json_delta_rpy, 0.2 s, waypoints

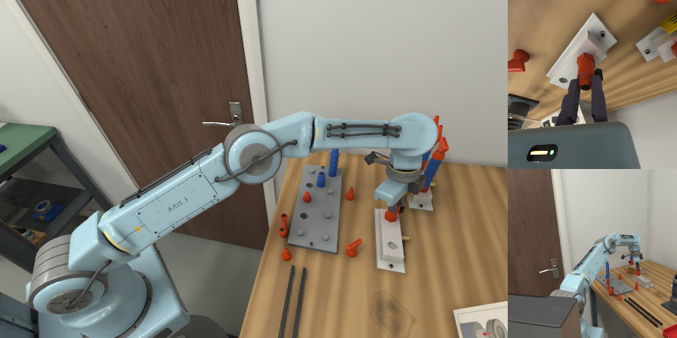R 735 -244 94, 0 -15 -99, 100 8 -1, 18. Camera 263 -406 633, 35 64 -69, 81 -57 -12

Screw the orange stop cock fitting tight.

{"arm": {"position": {"x": 1.0, "y": 0.6, "z": 1.1}, "rotation": {"roll": 0.1, "pitch": -0.6, "yaw": -9.8}, "grip": 0.00}}
